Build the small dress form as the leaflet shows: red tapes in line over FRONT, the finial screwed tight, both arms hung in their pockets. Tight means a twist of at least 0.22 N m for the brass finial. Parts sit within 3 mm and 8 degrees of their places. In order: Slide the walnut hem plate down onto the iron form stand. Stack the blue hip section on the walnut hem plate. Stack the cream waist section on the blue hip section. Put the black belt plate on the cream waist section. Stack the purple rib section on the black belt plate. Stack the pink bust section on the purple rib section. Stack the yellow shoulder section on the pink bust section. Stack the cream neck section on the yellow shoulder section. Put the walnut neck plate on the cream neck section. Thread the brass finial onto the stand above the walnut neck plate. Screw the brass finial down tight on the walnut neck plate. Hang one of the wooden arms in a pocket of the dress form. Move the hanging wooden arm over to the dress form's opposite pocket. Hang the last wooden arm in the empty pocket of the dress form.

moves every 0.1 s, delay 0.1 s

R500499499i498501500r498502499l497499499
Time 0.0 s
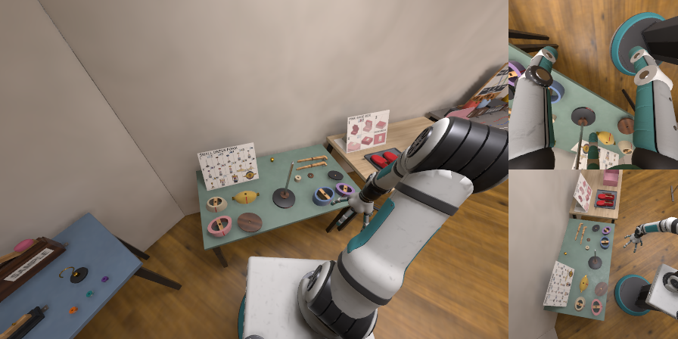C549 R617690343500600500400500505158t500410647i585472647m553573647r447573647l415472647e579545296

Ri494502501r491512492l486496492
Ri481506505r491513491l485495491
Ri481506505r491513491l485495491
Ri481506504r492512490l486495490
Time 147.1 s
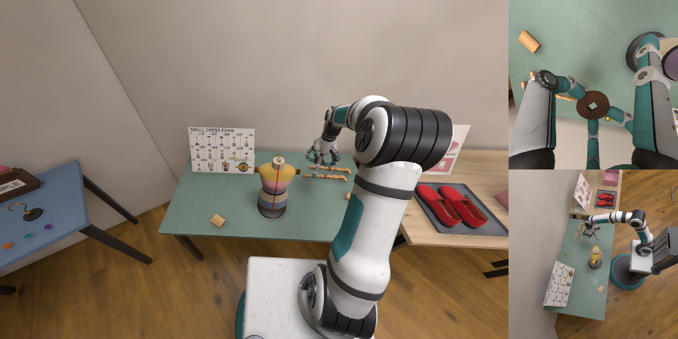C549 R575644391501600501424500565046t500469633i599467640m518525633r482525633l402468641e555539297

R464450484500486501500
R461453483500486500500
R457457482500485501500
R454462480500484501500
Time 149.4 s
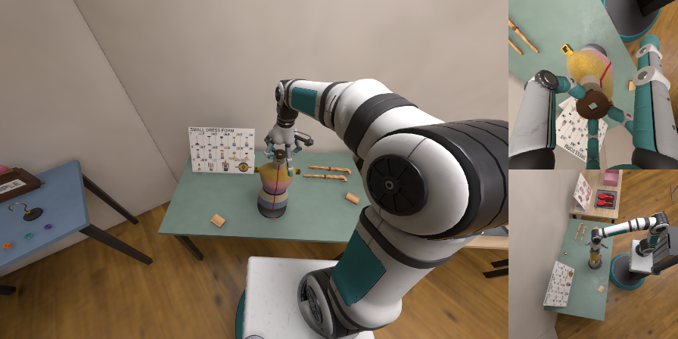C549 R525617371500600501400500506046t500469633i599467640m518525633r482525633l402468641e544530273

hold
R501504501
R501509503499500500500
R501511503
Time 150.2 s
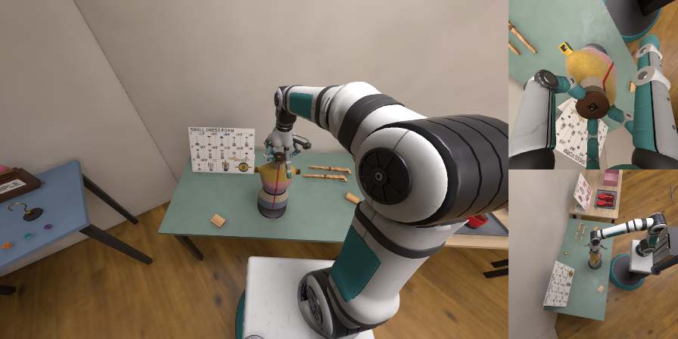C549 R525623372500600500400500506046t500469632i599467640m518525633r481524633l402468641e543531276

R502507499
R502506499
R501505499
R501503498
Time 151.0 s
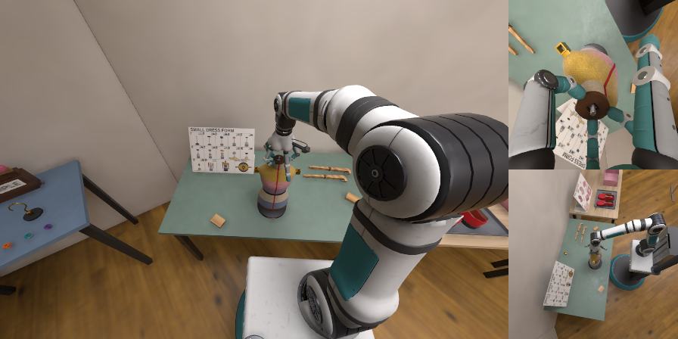C549 R525627372500600500400500506046t500469632i599467640m518525633r481524633l402468641e543531278

Rt500498504i502500498m502503505r500502503l496498497
Rt500483513i507498495m514518515r487519515l493497494
R501500499t500457516i508498494m524532515r476534516l488496490
Rt500451509i514496488m528539508r470542508l489496491
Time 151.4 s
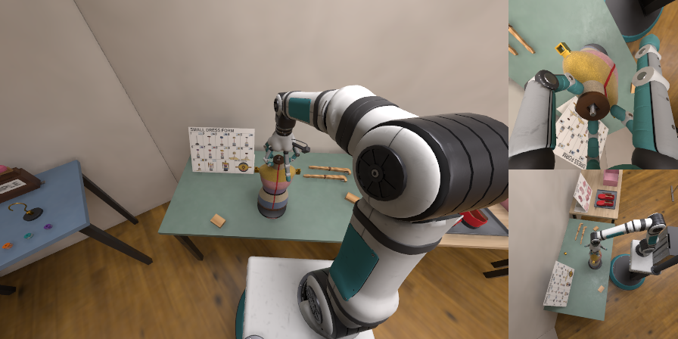C549 R525627372500600500400500506070t500458642i601467639m525535644r475535643l400467640e543531278

Rt500465502i510497491m520528501r479528501l491497493
Rt500483498
Rt500493499i502499498m506509498r495507498l496499496
Rt500495499i502499498l497499497
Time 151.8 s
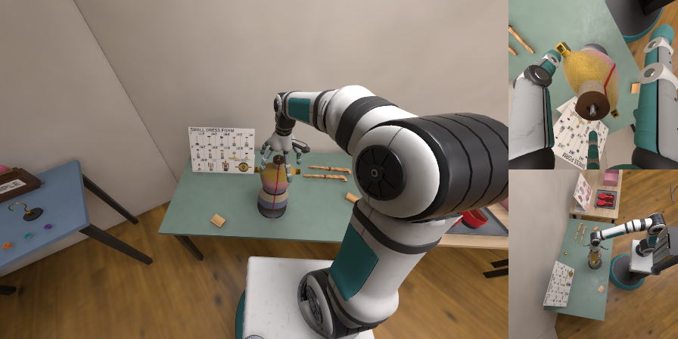C549 R525627372500600500400500506155t500414648i609465633m550568648r449570648l390464632e543531278

hold
Rt500497499i504499496
R501495499t500507500i505499496m499498500r502498500l499500499
R501487499t500512500m497495500r504495500
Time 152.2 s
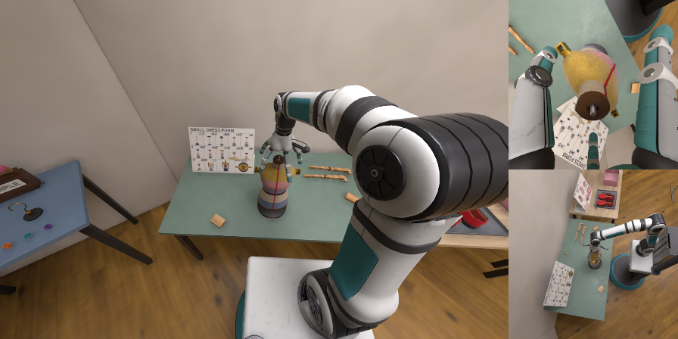C549 R525626372500600500400500506158t500411647i609465633m552572647r448572647l388463630e543531278

R501477499t500512500m495492500r505493500
R502466500t500509499i503499497m494491499r506492499
R502464506500498501500t500506499m494492499r506492499
R503471517501495501500t500505500m494492500r506491500
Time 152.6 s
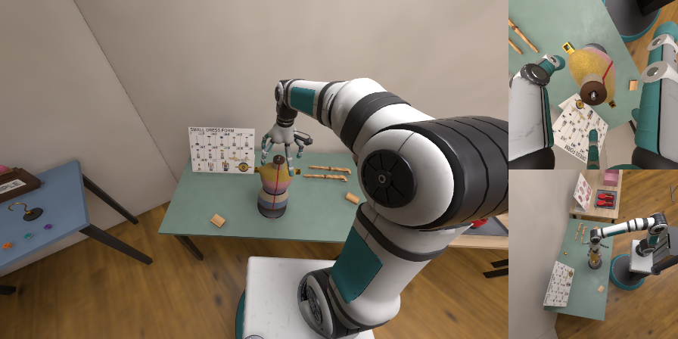C549 R525616373500600500400500505138t500425647i611464631m546563647r454563647l387463629e543531276

R504484531502491500500t500504500m494492500r506491500
R506497543502487500500t500505500m493491500r506491500
R507511550502483499500t500506500m493491500r507491500
R508522551502481499500t500507500m493491500r507491500
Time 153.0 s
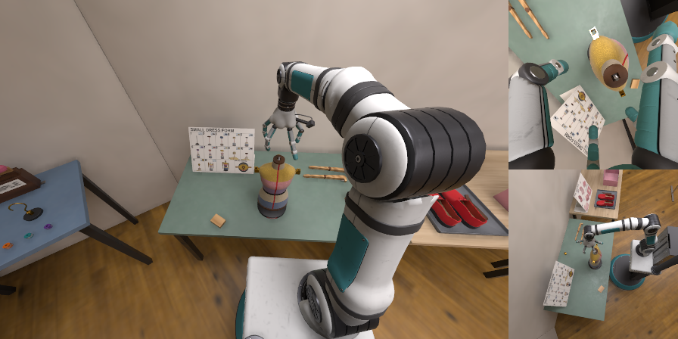C549 R527612391499600502401500486114t500432646i611464631m537551647r463551647l387463629e542535290

R508531547502481498500t500508500m493491500r507491500
R508539541502481498500t500508500m493490500r507491500
R506546535501482498500t500508500m493490500r507491500
R505551529500483499500t500508500m493490500r507490500
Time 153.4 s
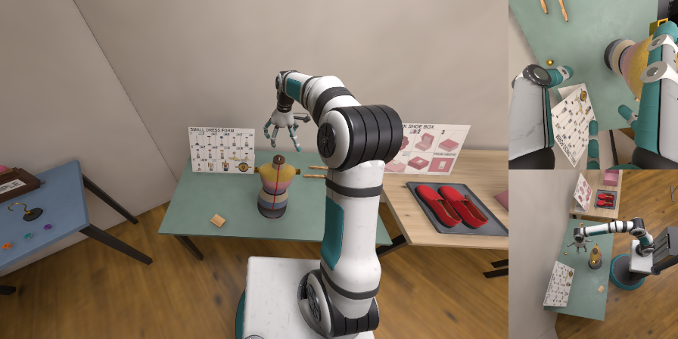C549 R529625407501600503407502462092t500441646i611464631m530542647r470542647l387463629e541543304

R504554523500483500500t500509500m493491500r507490500
R503556518500484500500t500510500m493491500r507490500
R502557514500485500500t500510500m497496500r503496500
R501558511499485500500t500511500m497496500r503496500
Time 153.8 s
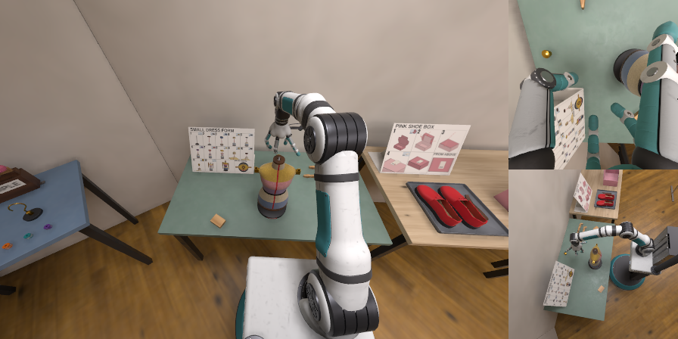C549 R531652418501600501421502439064t500454647i611464631m521530647r479530647l387463629e540557321

R501556508499486501500t500511500
R501551506500487501500t500501500
R501540504501490501500t500503499i500499500m497495499r503495499l503501503
R500528502501493501500t500503500i502499498m500499500r500499500l499500500
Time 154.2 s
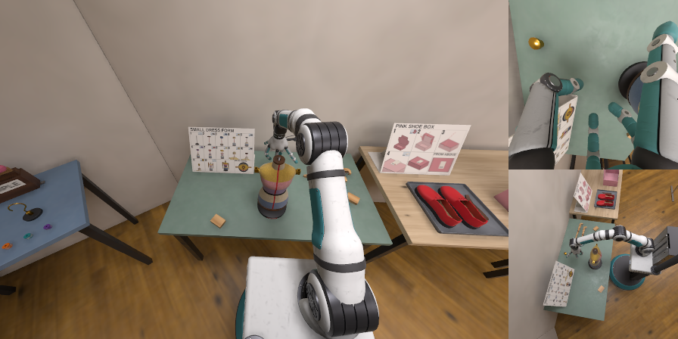C549 R531672421500600500433500426056t500461647i611464631m520528647r480528647l387463629e540566328

R500517500501495500500t500502500m500499500r500499500l499500500
R501507499500498500500t500504499i500501500m498498499r501498499l502501502
Rt500502500i501500499m501501500r499502500l500500499
Rr499502500l499500499
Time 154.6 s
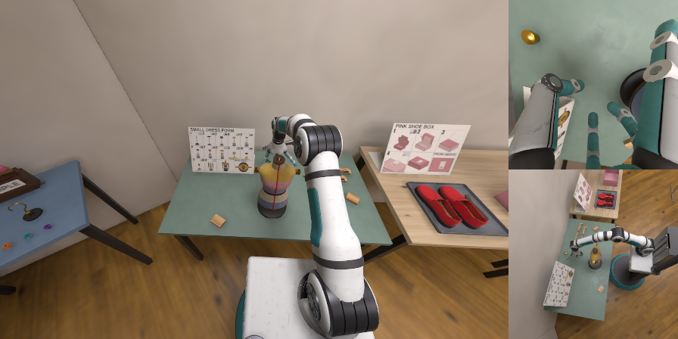C549 R530679422500600500437500422049t500466646i611464630m519526646r481526646l389464631e540570331

Rl498499498
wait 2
R500498500
hold
R500499499
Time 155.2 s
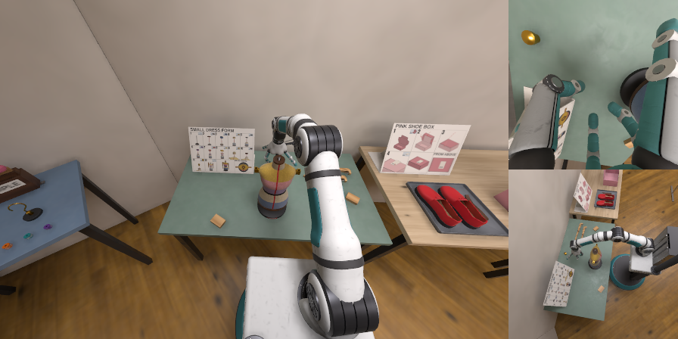C549 R530678422500600500437500422052t500466646i613464629m520527646r480528646l387463629e540570331

hold
hold
hold
B505498500
B515495500
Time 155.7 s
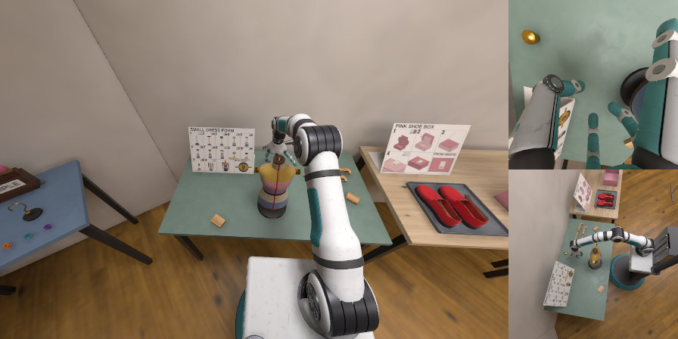C549 R530678422500600500437500422052t500466646i613464629m520527646r480528646l387463629e540570331

B527491500
B536488500
B541486500
B542486500
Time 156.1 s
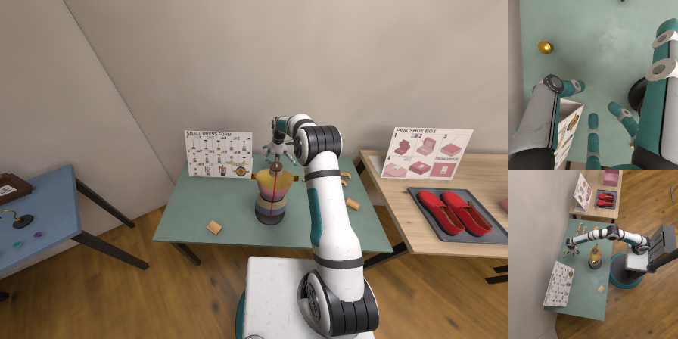C549 R530679422500600500437500422052t500466646i613464629m520527646r480528646l387463629e539571329

B539487500
B533489500
B524492500
B513496500
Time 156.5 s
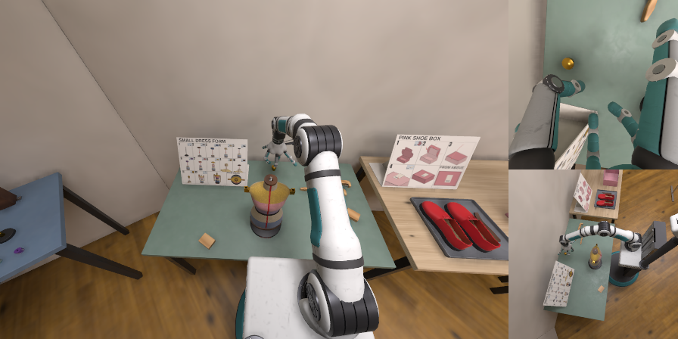C549 R530679421500600500437500422052t500466646i613464629m520527646r480528646l387463629e539570328

hold
hold
hold
hold
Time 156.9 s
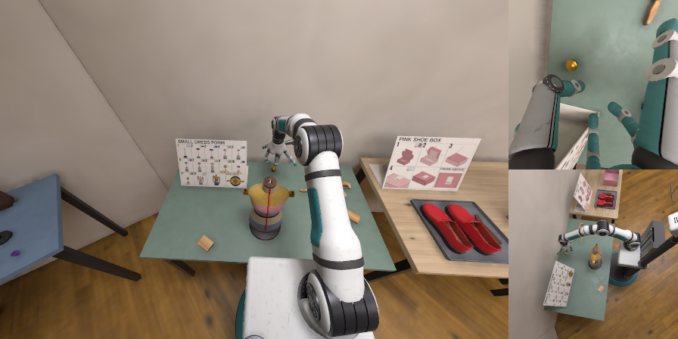C549 R530678422500600500437500422052t500466646i613464629m520527646r480528646l387463629e540570330

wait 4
R501499499
hold
hold
R501505504
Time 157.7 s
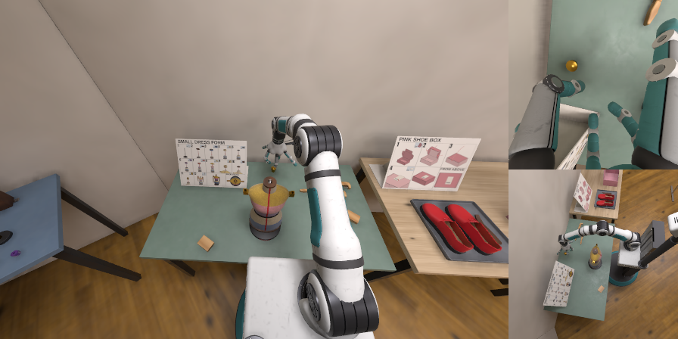C549 R530679422500600500437500422052t500466646i613464629m520527646r480528646l387463629e540570331

R502513510499500500500
R503523518
R504530524499500500500
R504533526
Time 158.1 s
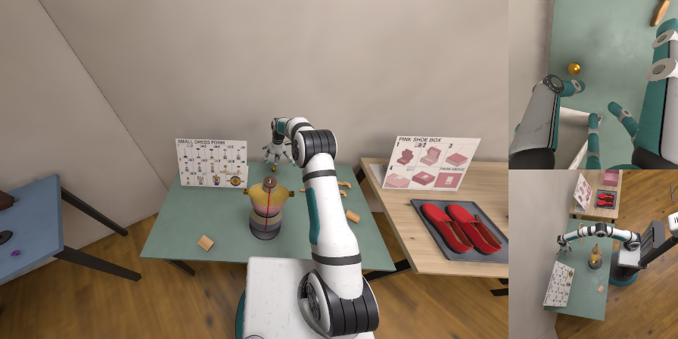C549 R531684426500600499437499422052t500466646i613464629m520527646r480528646l387463629e540578335

R504532525501500500500
R503524519502499500500
R503515512
R502506506502500500500
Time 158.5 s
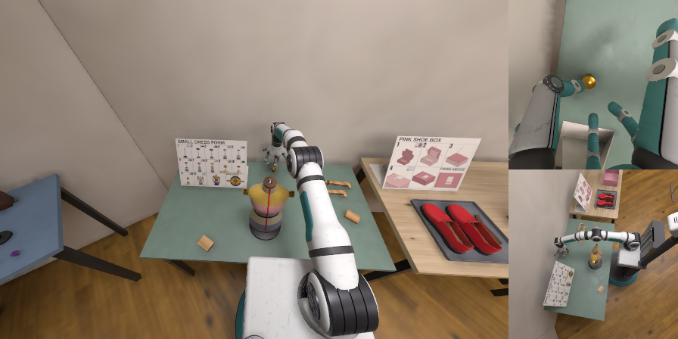C549 R532697436500600498437499422052t500466646i613463629m520527646r480528646l387463629e540599342

R501502501
hold
hold
R501499499
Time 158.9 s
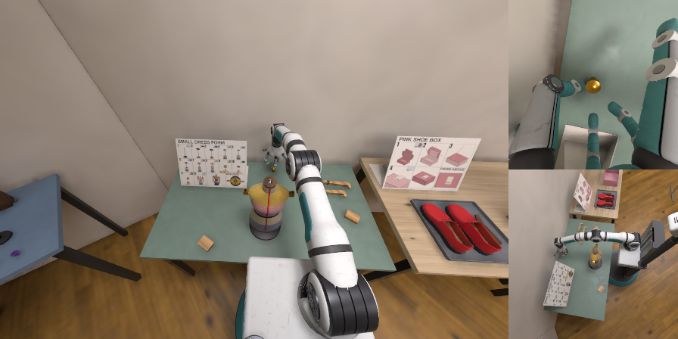C549 R532699438500600500437500422052t500466646i613463629m520527646r480528646l387463629e540602343

hold
R501500499
R501504499
R501508499
R501511499
R500511499
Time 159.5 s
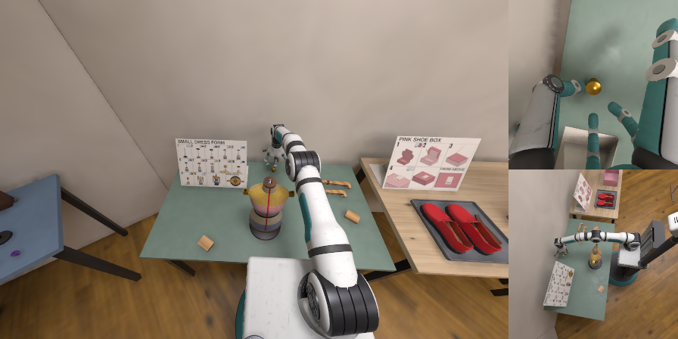C549 R532702439500600500437500422052t500466646i613463629m520527646r480528646l387463629e540605343

R500511499
R501511499
R501511498
R501511498
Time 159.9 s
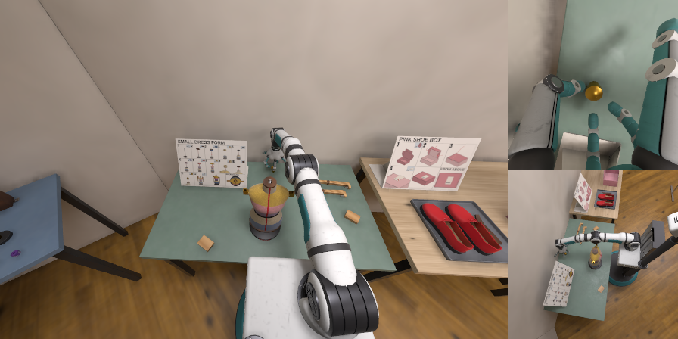C549 R532707439500600500437500422052t500466646i613463629m520527646r480528646l387463629e540608343

R501511499
R501510499
R501510498
R500508499
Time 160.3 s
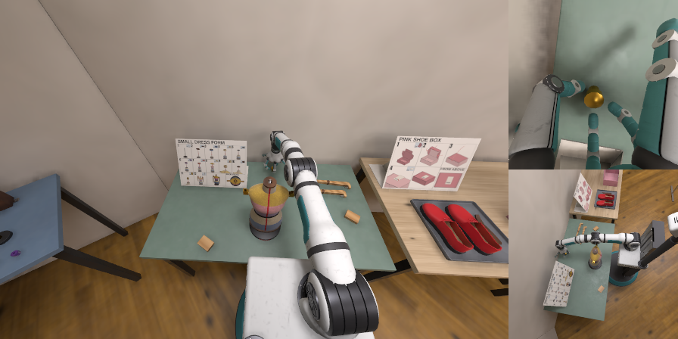C549 R532712439500600500437500422052t500466646i613463629m520527646r480528646l387463629e540613344

hold
R501501499
hold
hold
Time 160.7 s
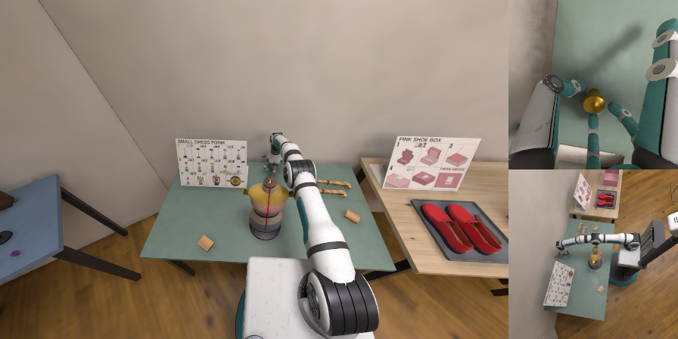C549 R532715439500600500437500422052t500466646i613463629m520527646r480528646l387463629e540615344

Rt500501500m499499500r501499500
Rt500504500m497497500r503496500
Rt500504500
Rt500504500m497496500r503496500
Rt500504500m498496500r503496500
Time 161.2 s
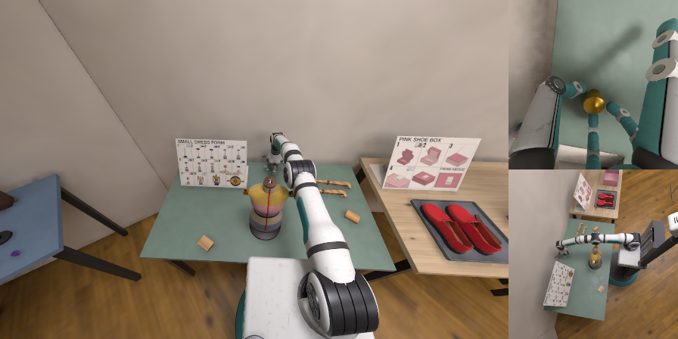C549 R532715439500600500437500422045t500469646i613463629m518525646r482524646l387463629e540615344

Rt500504500m498496500r503496500
Rt500504500m497496500r503496500
Rt500504500m497496500r503496500
Rt500504500m497496500r503496500
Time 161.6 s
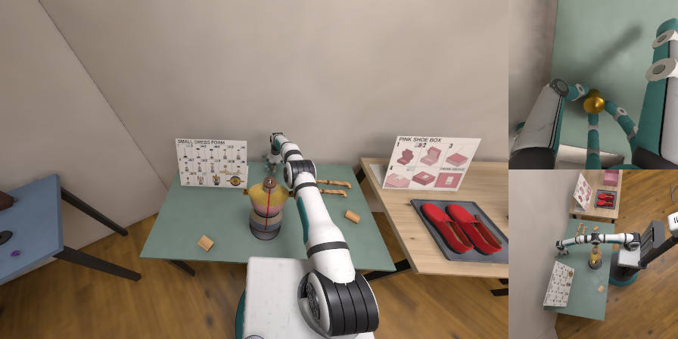C549 R532715439500600500437500422035t500474646i613463629m515521647r485520647l387463629e540615344

Rt500504500m500501500r503496500
Rt500502499m498498499r502498499
Rt500508496i496501503m495493496r505494496l504501504
Rt500511494i494502505m492490494r506491494l506502505
Rt500510495i494502505m493491495l506502505
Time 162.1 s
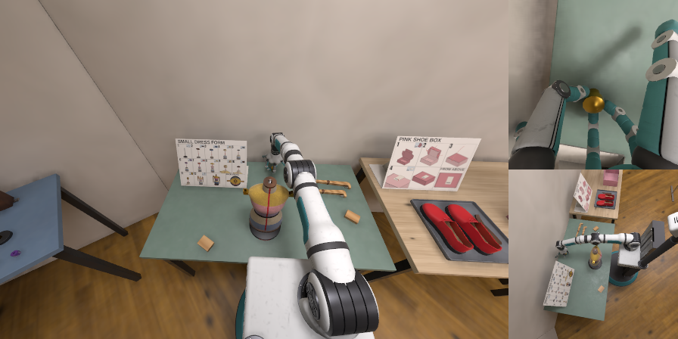C549 R532715439500600500437500422030t500477646i610464631m514519646r487518647l388464630e540615344

R501497498t500511495i494502505r506492495l506502505
R500489498i494502505l506502505
R500478498i494502504l506502505
R499465495500499501500i494502504l506502504
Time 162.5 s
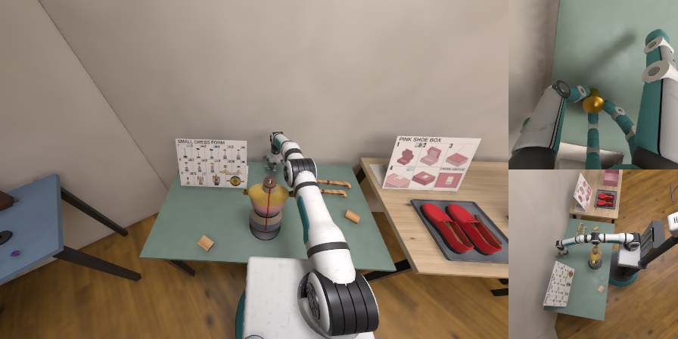C549 R532712439500600500437500422029t500477646i603466637m514518646r487517646l396466637e540613343

R499453491499498500500i494502504m493491495l506502504
R497445483499495500500t500513493i493502504m492490494r507491494l505502503
R494444474499493500500t500515493i493502504m492488494r508489494l505502503
R493444468498492500500t500515492i494502503m491488493r509489493l505502503
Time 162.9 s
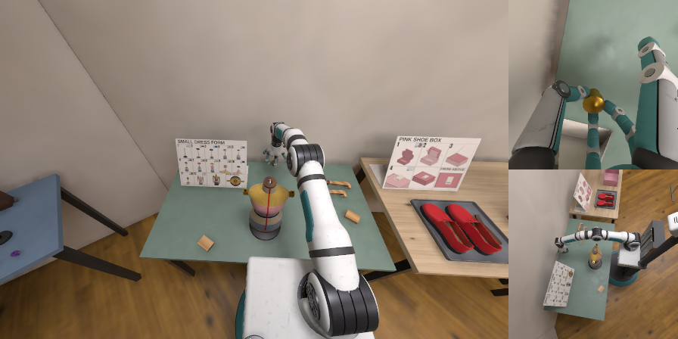C549 R531693434500600500441500419029t500477646i596469642m513518646r487517646l403468641e539594341

R493445466498491500500i495502503l504501502
R493446465499491500500i496501502l503501502
R493447464500492500500
R493448463500492500500
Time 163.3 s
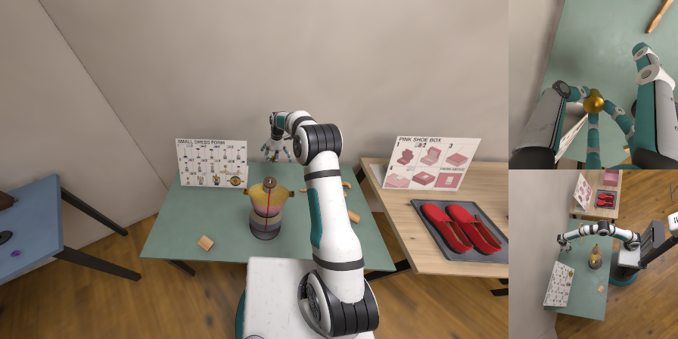C549 R527670420500600499452499412028t500478646i590471645m514518646r487517646l407470644e539569329

R493448462500492501500
R493449460500492501500
R493450459500491500500l499500499
R493452458499491500500
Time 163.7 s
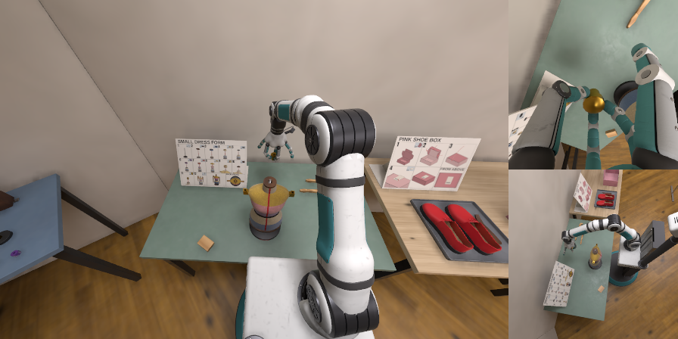C549 R524648404500600500463500407028t500478646i589471645m514518646r487517646l408470644e539549312

R493453457499491500500
R493455455499490500500l502500501
R492456452499490500500
R492459450499489500500
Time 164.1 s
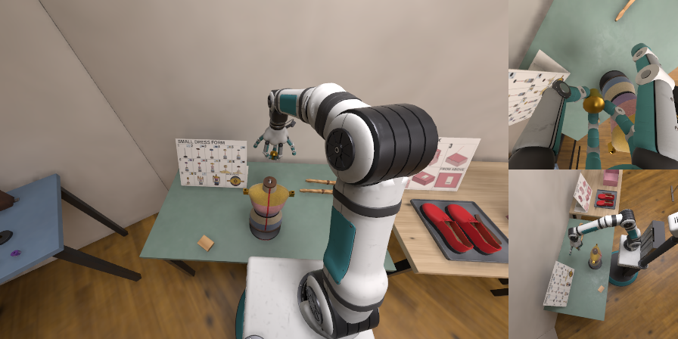C549 R521629385500600501476501403028t500478646i589471645m514518646r487517646l408470644e540536292

R492462448500489500500
R493467446500488500500
R493472444500488500500
R493480446499488500500
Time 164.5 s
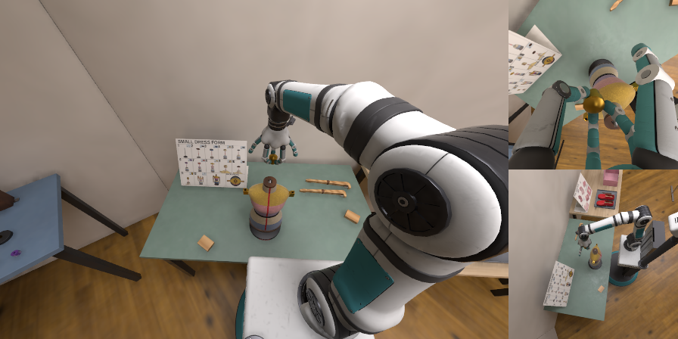C549 R517615363500600502493502400028t500478646i589471645m514518646r487517646l409470645e543529269

R494487452498488500500
R496493464498491500500
R497497477499494500500
R499498488
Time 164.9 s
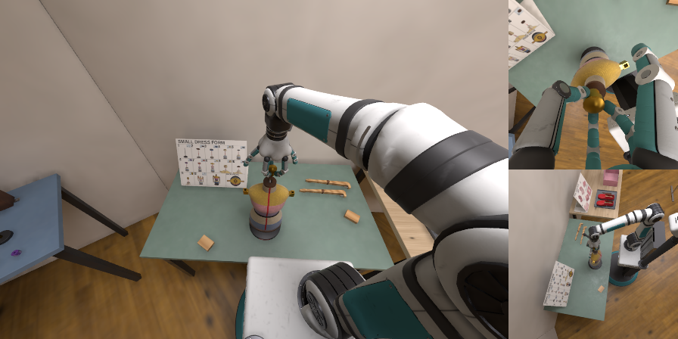C549 R514610345500600501507501400028t500478646i589471645m514518646r487517646l410470645e549528252

R500499495
R501499498499500501500
hold
hold
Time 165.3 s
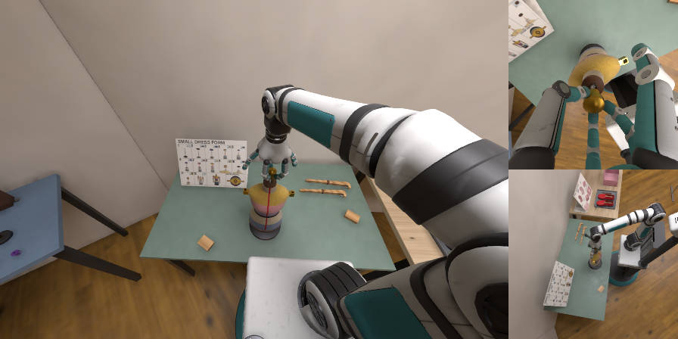C549 R514610343499600500509500400028t500478646i589471645m514518646r487517646l410470645e550529249

hold
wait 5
R500504499501500498500
R499508499503499497500
R500509499
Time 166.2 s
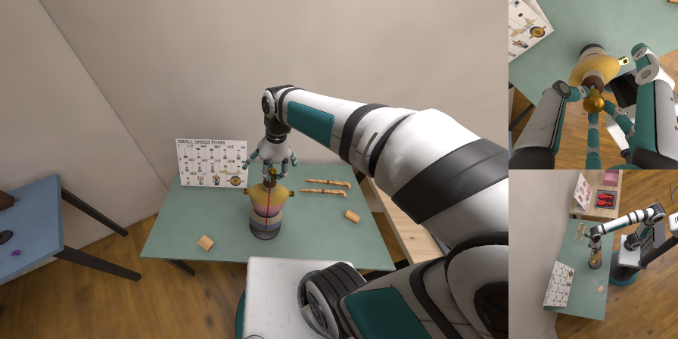C549 R514611343500600501509501400028t500478646i589471645m514518646r487517646l410470645e550529249

R501507500
R501507500
R501506500
R501506499
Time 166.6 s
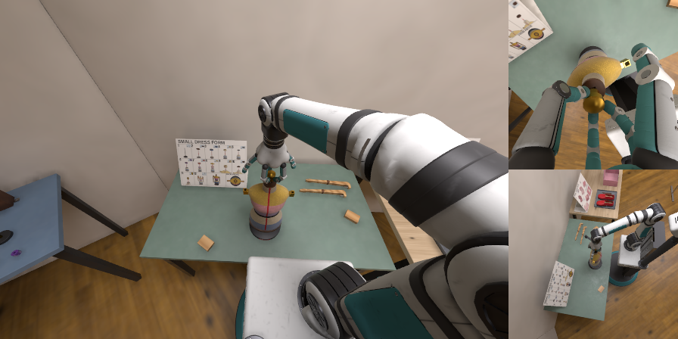C549 R514614343502600503510502401028t500478646i589471645m514518646r487517646l410470645e550529250

R502505499
R502503500
Rt500515492m492488493r509490494
hold
hold
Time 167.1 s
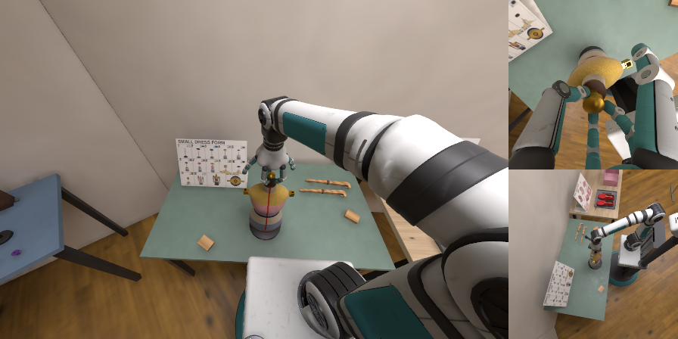C549 R514616343502600503510502401028t500478646i589471645m513518646r488517646l410470645e550528250

R502502500500501500500
R502502500500502500500
R502502500500503500500
R502502500500507500500
R502502500501524500500
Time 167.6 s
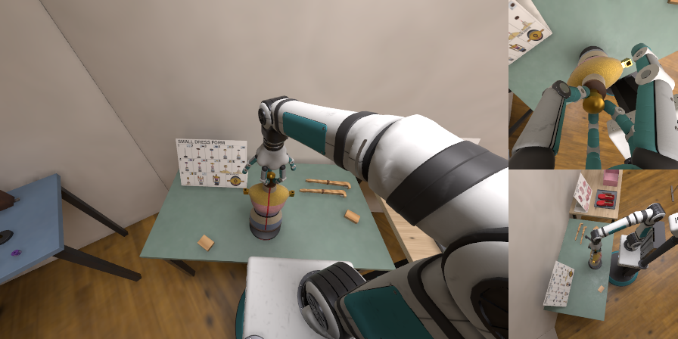C549 R514616343502600503506502400028t500478646i589471645m514518646r488518646l410470645e550528250

R502502500501542501500
R502502499501551502500
R502502499501554501500
R502502499501554501500
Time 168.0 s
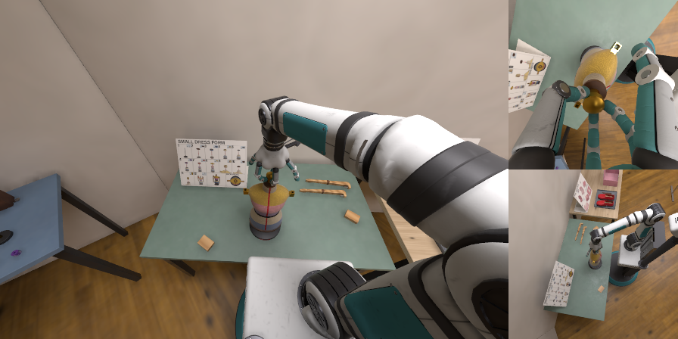C549 R514616343502600503440503420028t500477646i589471645m514517646r488518646l410470645e550528250

R502502499501554501500
R502502499501554502500
R502502499501554501500
R502502499501554501500
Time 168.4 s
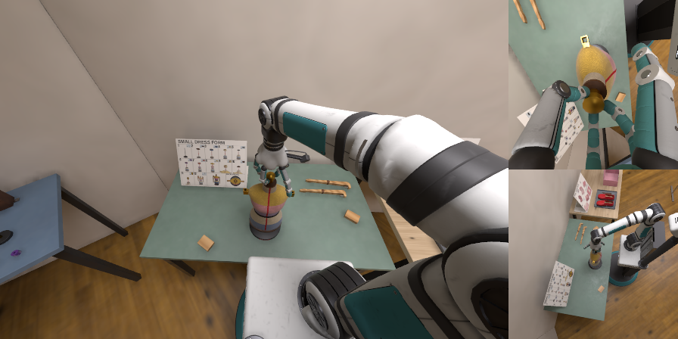C549 R514616344502600503403502476028t500478646i589471645m514517646r488518646l410470645e550528250

R502502498501554501500
R502502498501554502500m491489494r507489494
R501502498501553502500
R501502498501553501500
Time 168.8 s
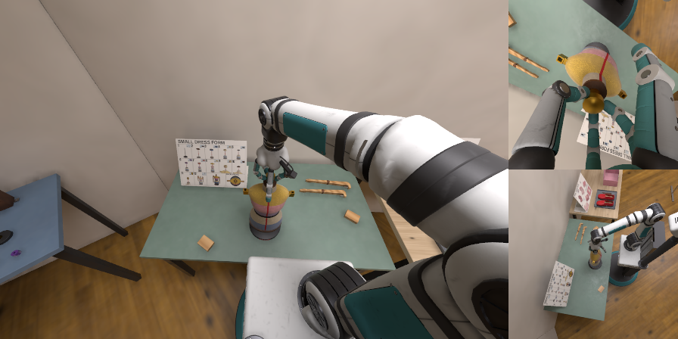C549 R514616343502600503415500552028t500478646i589471645m514518646r488518646l410470645e549528250

R501502499501554501500
R501502499501554502500
R501502499501554502500
R501502499501554502500
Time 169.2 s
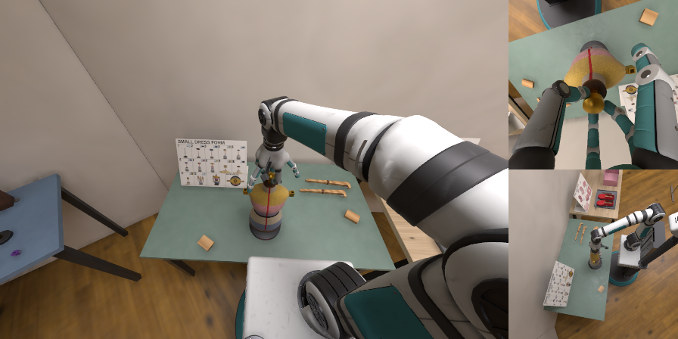C549 R514616343502600503476498597028t500478646i589471645m513518646r487518646l410470645e549529250

R500502499501554501500
R500502499501554501500
R500502500501553502500
R501501500501553502500
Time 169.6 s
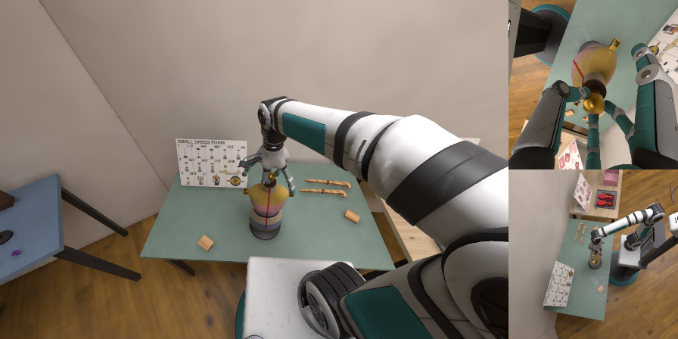C549 R514616343503600503552496585029t500478645i589471645m513519646r487518646l410470645e549529250

R501501500501554502500
R501502500501554501500
R501501500501554501500
R501501500501554501500
